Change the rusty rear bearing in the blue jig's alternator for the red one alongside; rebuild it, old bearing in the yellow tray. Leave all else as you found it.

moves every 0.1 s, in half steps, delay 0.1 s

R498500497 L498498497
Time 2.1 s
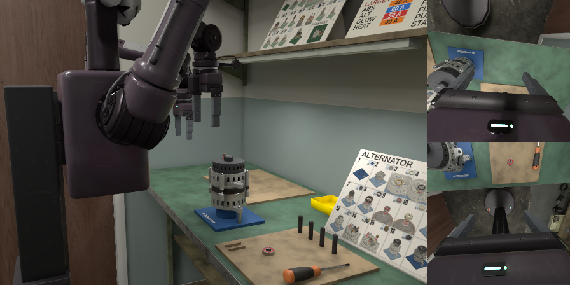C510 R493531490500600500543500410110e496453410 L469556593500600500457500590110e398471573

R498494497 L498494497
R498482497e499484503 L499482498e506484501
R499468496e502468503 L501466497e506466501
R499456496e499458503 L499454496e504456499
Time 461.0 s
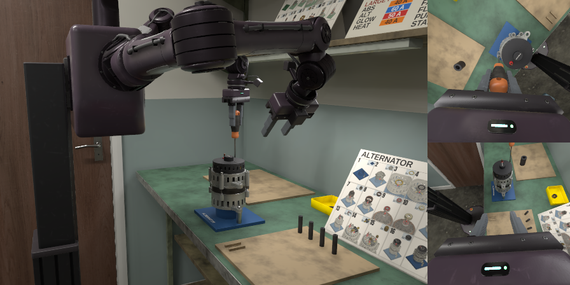C510 R537536482472571565592500540050e493487393 L518543578499600500438499421032e449450601

L494492502501494497500
L494488502501486497500
L497488502500474500500
L497488502500462500500
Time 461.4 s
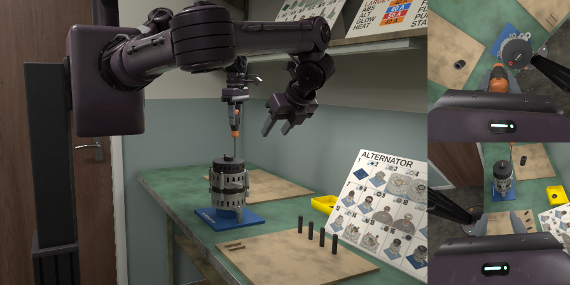C510 R537536482472571565592500540050e493487393 L518542578501600500442501418032e448449602

L496488501500442500500
L497486499499424498500
L505486497499408498500
L514488493498396501500e524512489
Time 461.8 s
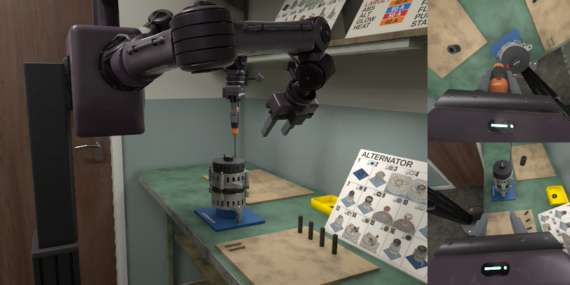C510 R537536482472571565592500540050e493487393 L518539578501600500481500402032e448451604

L529490482498392501500e533502467
L541490472500392500500e542500452
L547490451502390499500e547502441
L542492430502390499500e548504436
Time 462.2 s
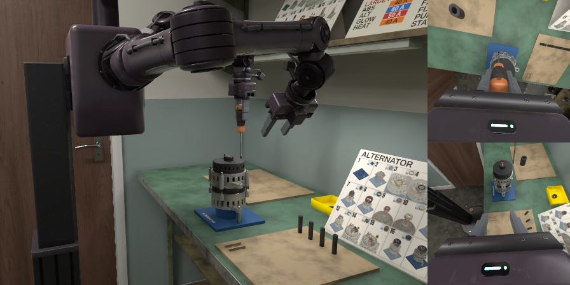C510 R537536482472571565592500540050e493487393 L523537575500600500549500413032e454452598

L519494412499390498500e542512447
L495496404499390498500e533522467
L462498412499392498500e520522491
L438500424497394499500e508520509
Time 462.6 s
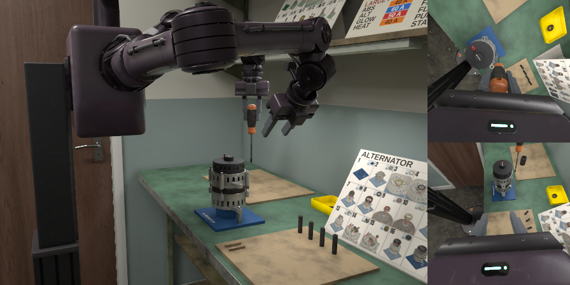C510 R537536482472571565592500540050e493487393 L531536555501600501599499488032e462454588

L427500450497398499500e494506519
L421504474498402501500e485500525
L425504493498400501500e478492527
L434506506498394501500e466472521
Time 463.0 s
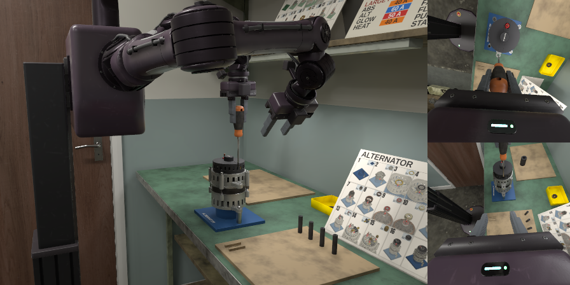C510 R537536482472571565592500540050e493487393 L518536544501600500584499553032e461456593

L449508513498390501500e462458509
L463510513498390501500e477480509
L480506509500418500500e495504511
L492502506500462500500e502508506
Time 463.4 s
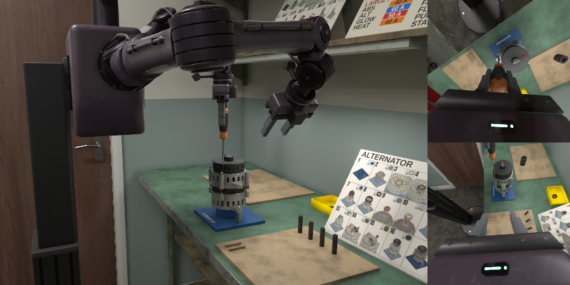C510 R537536482472571565592500540050e493486393 L505539545501600500510500599032e454450597

hold
hold
hold
hold
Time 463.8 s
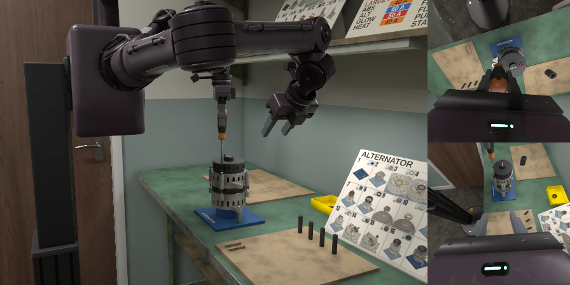C510 R537536482472571565592500540050e493486393 L505539546500600500493500600032e453451598

hold
hold
hold
hold
hold
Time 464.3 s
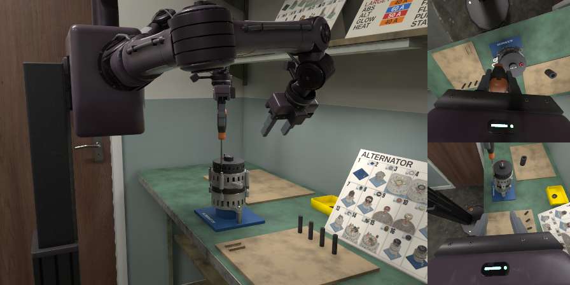C510 R537536482472571565592500540050e493487393 L505539546501600500494500600032e453451598

hold
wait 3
L498502501500496500500
L501506502500494500500
L499508503500494500500
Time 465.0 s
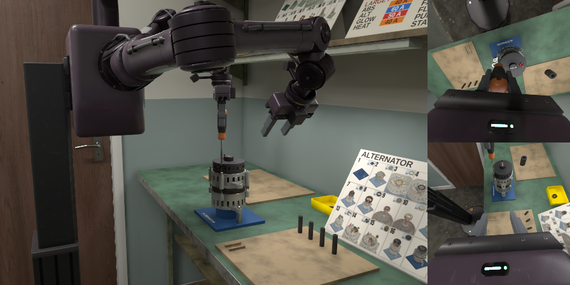C510 R537536482472571565592500540050e493487393 L505539546500600500493500600032e454451598

L498508501
L496510501499498498500
L496510501499506498500
L497506502500548500500
